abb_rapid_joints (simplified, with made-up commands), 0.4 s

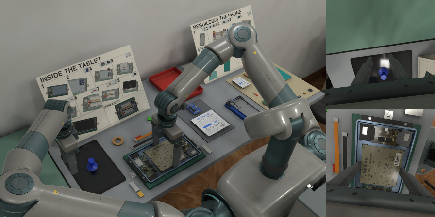R joints 120 8 -115 114 -68 62 4, 462 36 27, -1 -1 -100, -100 0 1, 119. L joints 124 54 -123 103 -73 82 -48, 581 373 69, -1 0 -100, 100 0 -1, 50. Torso joints 500. Camera -208 574 1022, 59 -46 -66, -59 -81 3
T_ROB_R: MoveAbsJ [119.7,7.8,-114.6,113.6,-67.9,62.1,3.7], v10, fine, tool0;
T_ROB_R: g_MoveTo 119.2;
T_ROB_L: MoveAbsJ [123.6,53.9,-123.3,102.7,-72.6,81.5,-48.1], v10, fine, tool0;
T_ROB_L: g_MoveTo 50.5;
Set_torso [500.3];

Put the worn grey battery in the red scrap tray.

T_ROB_R: MoveAbsJ [121.2,11.4,-113.0,111.4,-65.0,66.1,-1.8], v80, fine, tool0;
T_ROB_R: g_MoveTo 109.2;
T_ROB_L: MoveAbsJ [123.7,53.9,-123.3,102.8,-72.6,81.5,-48.0], v10, fine, tool0;
